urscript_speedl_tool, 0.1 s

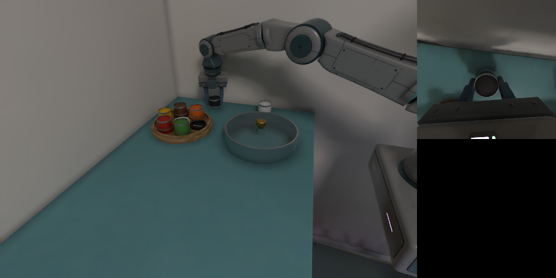R 6 400 898, 2 99 12, 99 0 -16, 49. Base. Camera 1294, -3 55 83, 100 5 0

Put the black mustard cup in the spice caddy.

speedl(in_tool([-0.019, -0.007, -0.137, 0.00, 0.00, 0.00]), a=5)
rq_move(161)
set_base([0.000, 0.000, 0.00])
